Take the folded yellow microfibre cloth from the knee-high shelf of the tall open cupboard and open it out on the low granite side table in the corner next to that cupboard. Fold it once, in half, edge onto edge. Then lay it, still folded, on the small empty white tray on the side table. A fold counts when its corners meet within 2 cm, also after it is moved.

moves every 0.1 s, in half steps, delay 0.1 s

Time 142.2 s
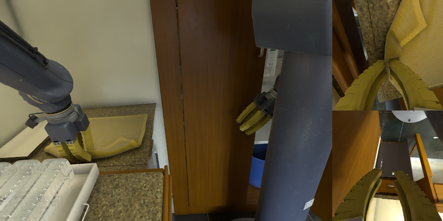C527 R569607411436576506490500400031e676570357 L435585356500598518500482598006e440464287

hold
hold
L500500500500500500519
hold
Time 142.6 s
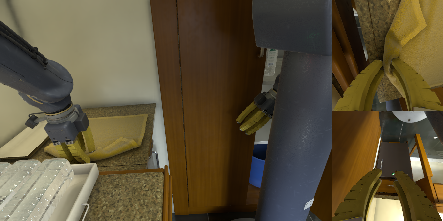C527 R569607411436577506490500400031e676570357 L435585356500598518500482598026e440464287

hold
hold
L499500498498500501500
L499490484494500500500
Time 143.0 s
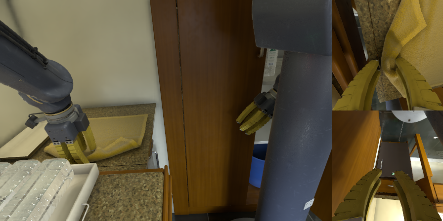C527 R569607411436577506490500400031e676570357 L435585356500599517500483599041e440464287

L500478468487500500500
L501462460481500500500e516480480
L500454462477500501500e515478482
L498452469477500501500e511480488
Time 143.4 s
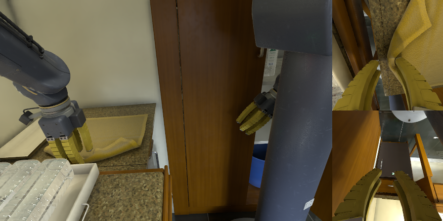C527 R569607411436577506490500400031e676570357 L435578349500600506501494600041e443460283

L497456480481500500507
L491460503
L482460527496500499522
L468450549499500498500
